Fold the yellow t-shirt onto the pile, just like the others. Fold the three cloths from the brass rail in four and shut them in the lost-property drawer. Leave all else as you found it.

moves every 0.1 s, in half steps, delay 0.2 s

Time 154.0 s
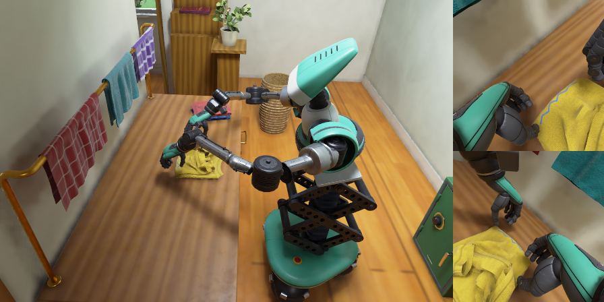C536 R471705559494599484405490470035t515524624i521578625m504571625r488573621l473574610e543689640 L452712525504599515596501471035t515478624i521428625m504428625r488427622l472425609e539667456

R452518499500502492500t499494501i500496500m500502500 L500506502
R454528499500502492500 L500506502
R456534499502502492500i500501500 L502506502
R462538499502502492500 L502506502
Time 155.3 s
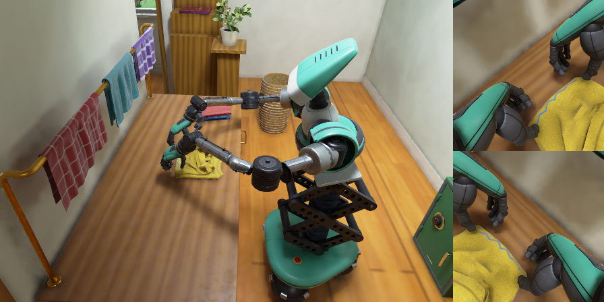C536 R454716559506599484404501472035t515521624i521572625m504572625r488573622l473574610e537689628 L453715525504599516596500471035t515478624i521428625m504428625r488427622l472425609e539667456

R502530502 L502530500
R500524500 L502524500
R500516500 L502516500
hold
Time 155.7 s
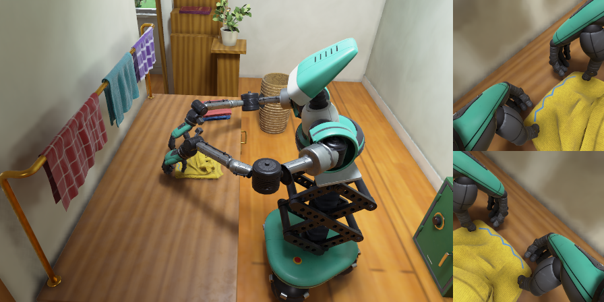C536 R455723559506599484404501472035t515521624i521572625m504572625r488573622l473574610e538692628 L453721525505599516596500471035t515478624i521428625m504428625r488427622l472425609e539670455

hold
L500502500
Rt501500500 Lt500501501
hold
R500500500t500505500i500495500m500495500r500495500l500496500 Lt500496500i500505500m500505500r500506500l500506500
R498500500 L498502500t500495500
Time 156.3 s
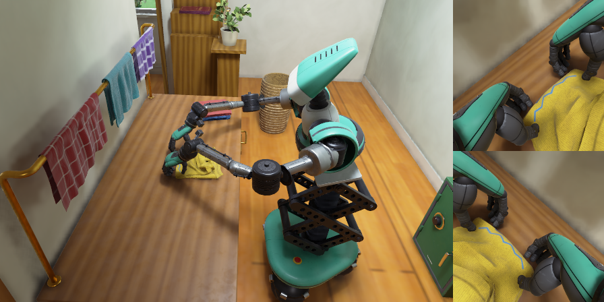C536 R455724559506599484404501472035t515522624i521572625m504572625r488573622l473574610e538693628 L453723525505599516596500471035t515478625i521428625m504428625r488427622l472425609e539671455

R496500498t500505500i500495500m500495500r500495500l500496500 L496502502t500495500i500505500m500505500r500506499l500505500
R494500498t500505500i500495500m500495500r500495500l500495500 L494502502t500495500i500505500m500505500r500506499l500505500
Rt500505500i500495500m500495500r500495500l500495500 Lt500495500i500505500m500505500r500506500l500505500
R496500498t500505500i500495500m500495500r500494500l500494500 L496502502t500494500i500506500m500505500l500505500
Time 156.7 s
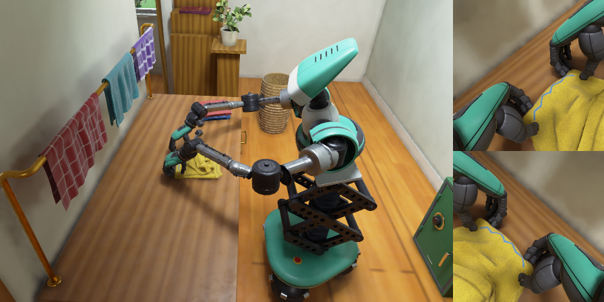C536 R454724558506599484404501472024t515527625i521566625m504566625r488566622l473569610e538692628 L453723526505599516596500471025t515474625i521434626m504434625r488435621l472432609e539671456

R496500498t500505500i500495500m500494500r500494500l500494500 L496502502t499494500i500506500m500505500r500505500l500505500
R494500498t500506500i500495500m500494500r500494500l500494500 L494502502t499493499i500506500m500505500r500505500l500505500
Rt500506500i500494500m500494500r500494500l500494500 L494502502t500492499i500506500m500505500r500505500l500505500
R496500498t500507500i500494500m500494500r500494500l500494500 L494502502i500507500m500505500r500505500l500505500
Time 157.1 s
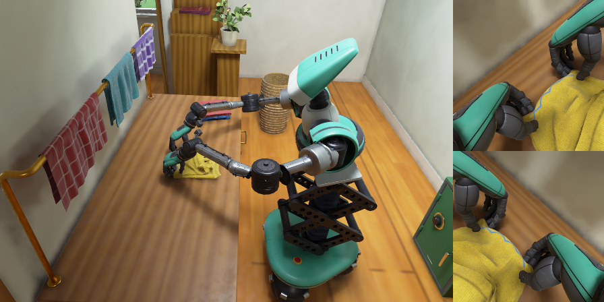C536 R453724558506599484404501472013t515531625i521560626m504559626r488559622l472561610e537692627 L452723526505599516596500471014t515470625i521441626m504440625r488441622l472439609e539671457

R496500498t499507499i500494499m500493499r500494500l500494500 Lt500493500i500507500m500506500r500506500l501505500
R494502498t499508499i500493499m500493499r500494500l500494500 L496502500t499493500i500508499m500506500r500506500l501505500
Ri500493499m500493499r500494500l500494499 L496502500t499498499i500508498m500506499r500506500l500505500
Rt500504499i500493499m501493499 Lm500507499r500505500l500505500
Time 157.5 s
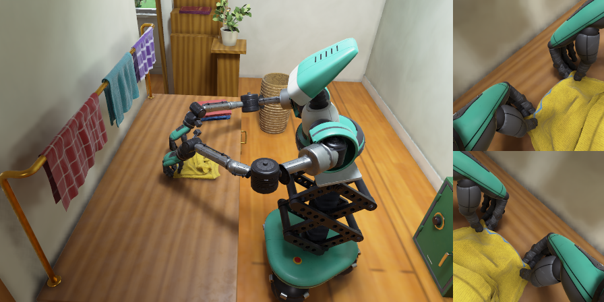C536 R452724558506599484404501472004t515535626i521555626m503553626r488551622l472554610e537692626 L451722526505599516596500471006t516467626i521446627m504446626r487448622l473445609e538671458

Rt500508498i500495498m501497498 Lt500488497m500503498l500504500
Rt501519495i499491497m501494497 Lt501476493i499510496m500504497
Rt502531489i498487494m501492495 Lt502465487i498515493m501507495
Rt503539483i498483492m501489494 Lt503463484i497519492m501509495
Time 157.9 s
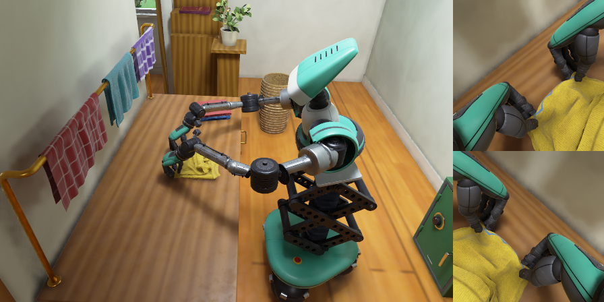C536 R452724558506599484404501472003t516534626i521551626m504551626r488547622l472550609e537692626 L451722526505599516596500471003t516466626i522449626m504448626r487452622l472451609e538671458

hold
Re498494506
R500494500 L500494500
R500482502500500502500 L502484502m501510495
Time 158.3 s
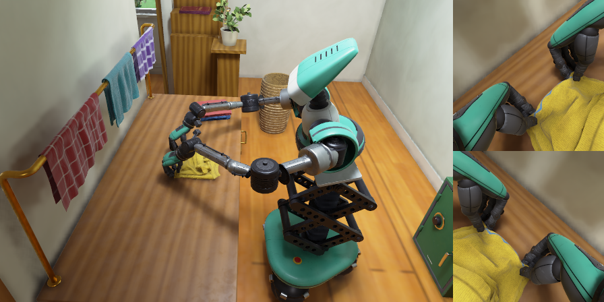C536 R452724558506599484404501472001t516537626i521553626m505552627r488547622l472550609e537692626 L451722526504599516596500471002t516464626i521448626m504448626r487453622l472451609e538671458

R504468500 L504468502500500502500e504478496
R508456500500502504500 L506454500500498504500
R512444500500502506500 L510442500500498506500
R514444502500502506500 L514444500498500506500
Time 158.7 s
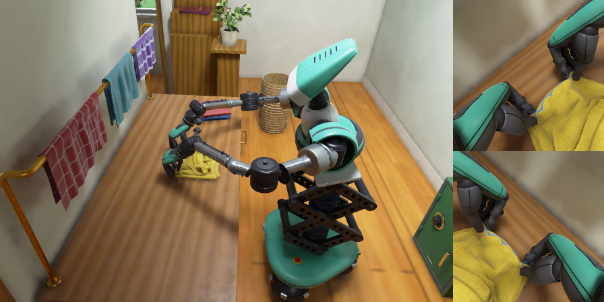C536 R452719558504599485404500473001t516537626i521553626m505552627r488547622l472550609e536689627 L451717526503599516596502472002t516464626i521448626m505448626r487453622l472451609e539668457

R516442500498500506500 L516442500498500506500
R520444500498500506500 L518444500500498506500
R522442500500500506500 L522444500500498506500
R524442500500502506500 L524442502500500506500
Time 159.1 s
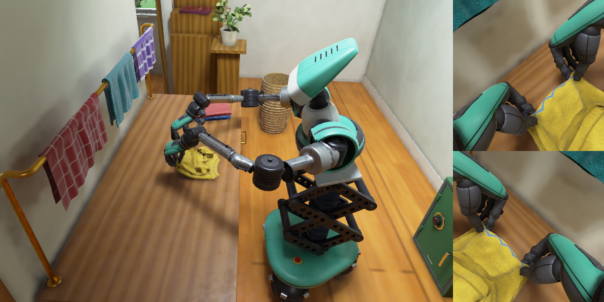C536 R456707558500599484404495473000t516537626i521553626m505552627r488547622l472550609e537686630 L454706526499599515596506473002t516464626i521448626m505448626r487453622l472451609e541664453

R524444500500502506500 L524442502500500506500
R524444500500500508500 L524444500500500506500e516472484
R522444500500500508500 L522444500500498506500
R522444500500502506500 L522444500500498506500
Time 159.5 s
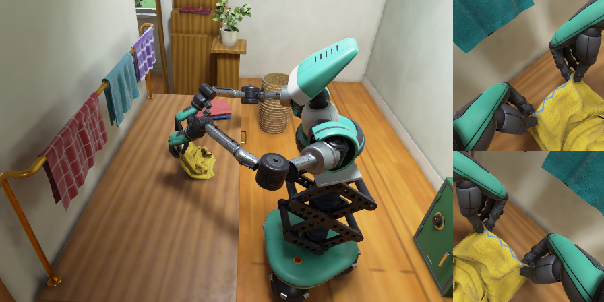C536 R460696558495599484404490474000t516537626i522553626m505552627r488547622l472550609e537683632 L459694526494599516596510473001t516464626i521448626m505448626r487453622l472451609e544659450

R522444502500502506500 L522442500500500508500
R522442500500500506500 L522444500498500508500
R522442500500500508500e500474508 L520442502498500508500
R522442500500500508500 L518442502500498508500
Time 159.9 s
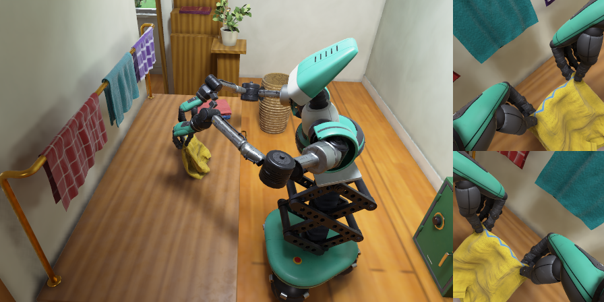C536 R464684558490598484404486475000t516537626i522553626m505552627r488547622l472550609e537679634 L463683526488598515595515474001t516464626i521448626m505447626r487453622l472451609e546655448

R520444500500502508500 L520442500500498508500
R520444500498502508500 L520444500500498506500
R520442500498502508500 L520442500500500506500e510476496
R520442502500500508500 L520444502500500508500e512478496
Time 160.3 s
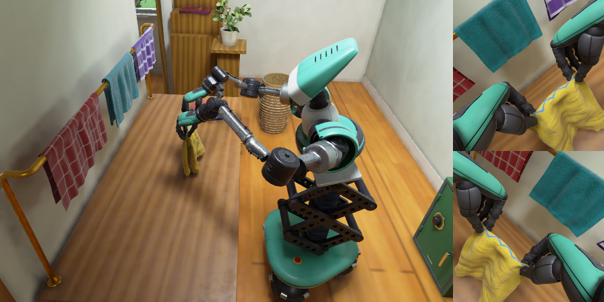C536 R468673558484597484405480476000t516537626i522553626m505552627r488547622l472550609e537674635 L467671526483597515595521475001t516464626i521448626m505447626r487453622l472451609e548651446

R520446500500500506500 L518444500500500508500e512480496
R518450498500500506500 L516450500500498508500e508484498
R514458500500502506500 L514458500e508482500
R510466500 L512466500498500504500e508486498
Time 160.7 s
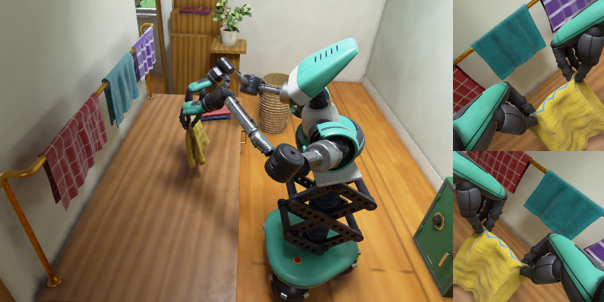C536 R472662558479596484406475476000t516537626i522553626m505552627r488547622l472550609e536670634 L470660526478596515594526475001t516464626i521448626m505447626r487453622l472451609e550647446

R508482500500500502500 L506482500
L502492500500500502500
R500500500
L500500500
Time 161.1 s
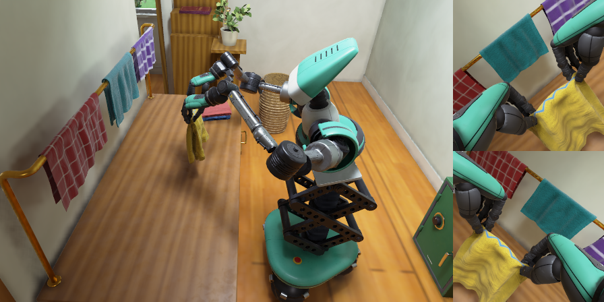C536 R473657558476596484407473477000t516537626i522553626m505552627r488547622l472550609e536668634 L472656526476596514593527475001t516464626i521447626m505447626r487453622l472451609e551645446

hold
hold
hold
hold
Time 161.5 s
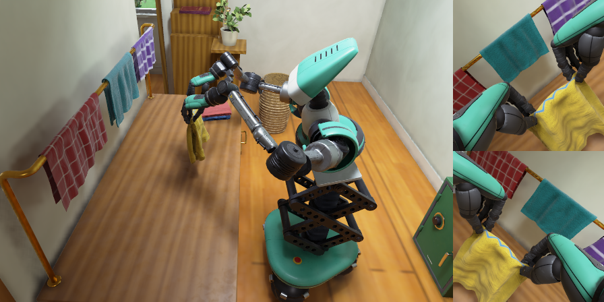C536 R473657558476596484407473477000t516537626i522553626m505552627r488547622l472550609e536668634 L472656526475596515593527476001t516464626i521447626m505447626r487453622l472451609e551645446

hold
hold
hold
hold
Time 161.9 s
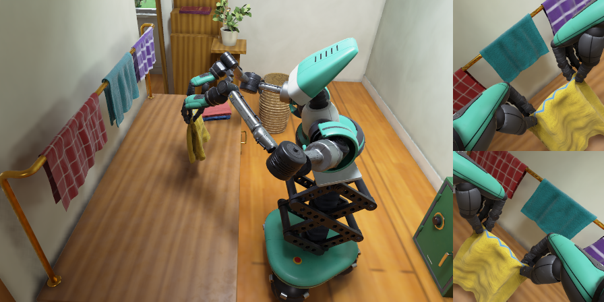C536 R473657558476596484407473477000t516537626i522553626m505552627r488547622l472550609e536668634 L472656526475596514593527476001t516464626i521447626m505447626r487453622l472451609e551645446

hold
hold
hold
hold
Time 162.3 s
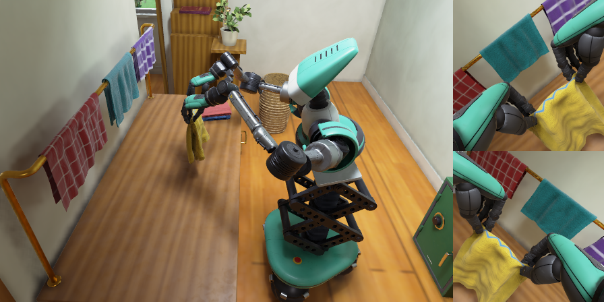C536 R473657558476596484407473477000t516537626i522553626m505552627r488547622l472550609e536668634 L472656526475596514593527476001t516464626i521447626m505447626r487453622l472451609e551645446

hold
hold
hold
hold
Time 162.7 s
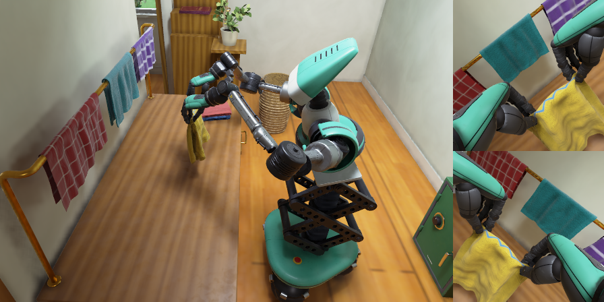C536 R473657558476596484407473477000t516537626i522553626m505552627r488547622l472550609e536668634 L472656526475596514593527476001t516464626i521447626m505447626r487453622l472451609e551645446

hold
hold
hold
hold
